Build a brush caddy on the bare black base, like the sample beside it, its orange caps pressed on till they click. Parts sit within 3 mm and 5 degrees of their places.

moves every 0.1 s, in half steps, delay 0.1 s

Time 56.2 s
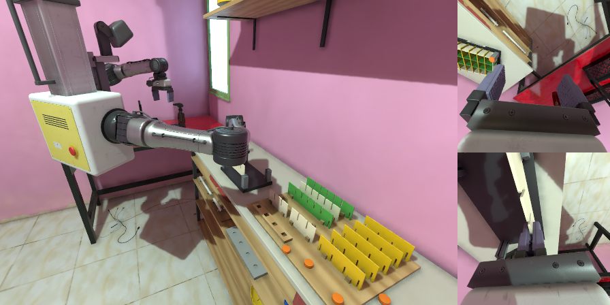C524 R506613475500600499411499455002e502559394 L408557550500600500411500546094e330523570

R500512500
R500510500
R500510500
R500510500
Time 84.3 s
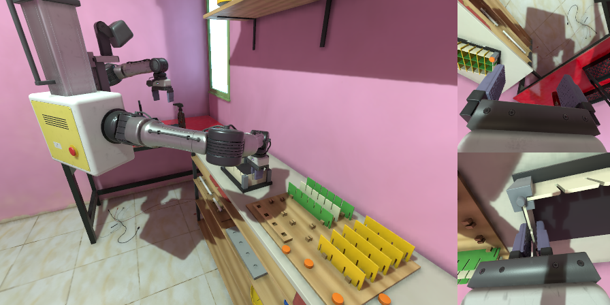C524 R531625459499600501455499589014e499556387 L408557550500600500411500546094e330523570

R500488500
R500474500
R500456500
R501446498
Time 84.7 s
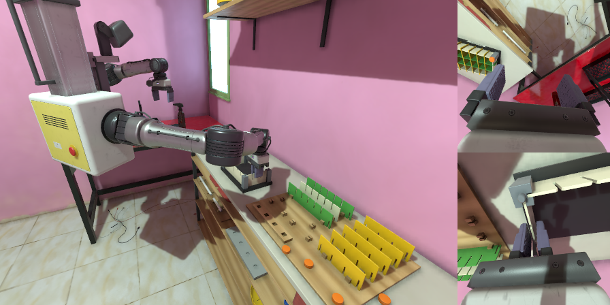C524 R531620459500600501455499589014e498556386 L408557550500600500411500546094e330523570

R500446500
R500454500
R500466500
R500478500
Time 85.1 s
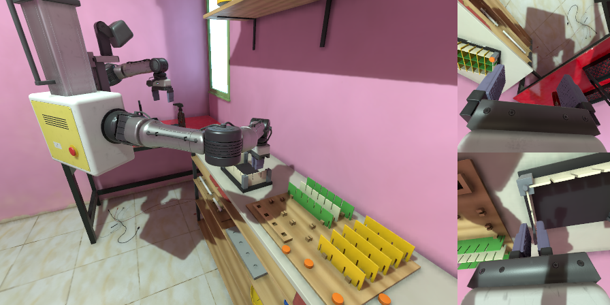C524 R531611459500600501455499589014e498555385 L408557550500600500411500546094e330523570

hold
hold
R500500500
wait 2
B496495507
B489487519
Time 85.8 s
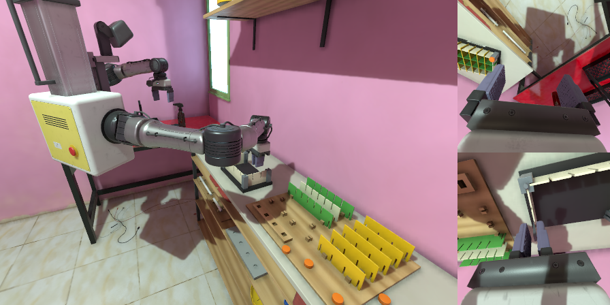C524 R531609459499600501455499589014e498554384 L408557550500600500411500546094e330523569

B481476533
B473466545
B466459555
B459455564
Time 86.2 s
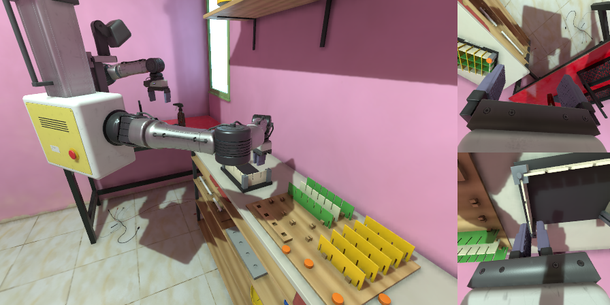C524 R535609464499600501446499584014e511554387 L403556542500600500407500537094e322523550

B454454569
B450454572
B448457570
B449462566
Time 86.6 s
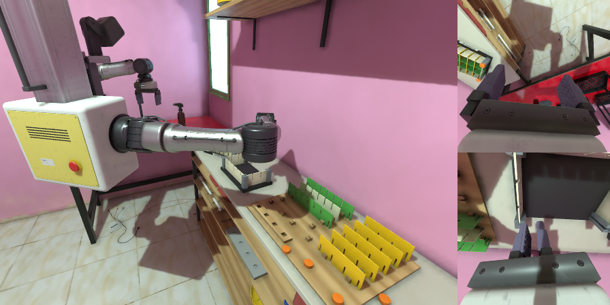C524 R537609471499600501432499574014e525554391 L394557526500600500402500521094e314523524

B452468560
B459475551
B467482541
B478489527
